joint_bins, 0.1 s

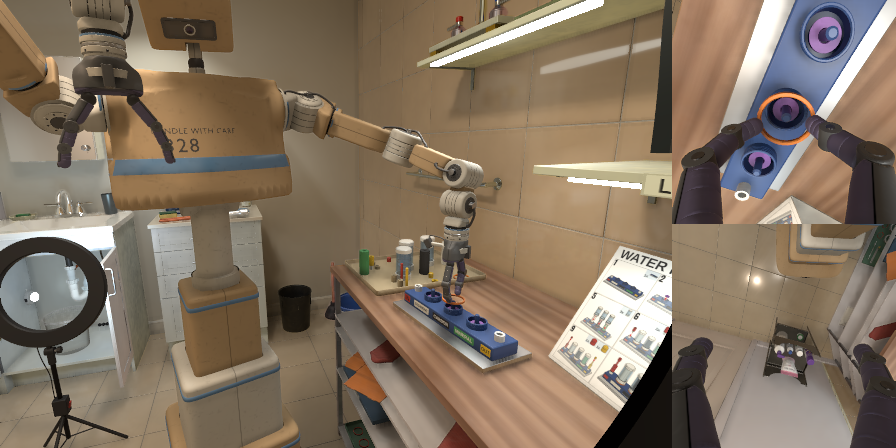R joints 134 28 -95 120 -83 41 94, 293 -187 1272, 0 0 -100, 0 100 0, 126, tips 0 -74 146, 0 74 147. L joints 56 52 -69 52 -72 -12 14, 387 510 899, 0 0 -100, -33 94 0, 39, tips 0 28 146, 0 -27 146. Torso joints 660. Base. Camera 984 -194 1286, -84 50 -22, 51 86 -2

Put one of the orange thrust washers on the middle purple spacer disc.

128 128 128 128 128 128 128 255 128 128 128 128 128 128 127 126 127 124 131 129 125 48 128 128 128 128 128 128 128 128 128 128
